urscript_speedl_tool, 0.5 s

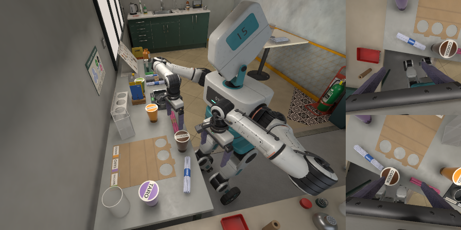R -19 646 661, 0 100 0, -48 0 88, 128. L 153 622 418, 0 100 0, -48 0 88, 128. Base. Camera 862, -3 68 74, 100 5 0

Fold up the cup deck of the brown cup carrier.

speedl(in_tool([0.000, -0.002, 0.000, 0.00, 0.00, 0.00]), a=5) # right
rq_move(0) # right
speedl(in_tool([-0.002, -0.001, 0.000, 0.00, 0.00, 0.00]), a=5) # left
rq_move(0) # left
set_base([0.000, 0.000, -0.053])
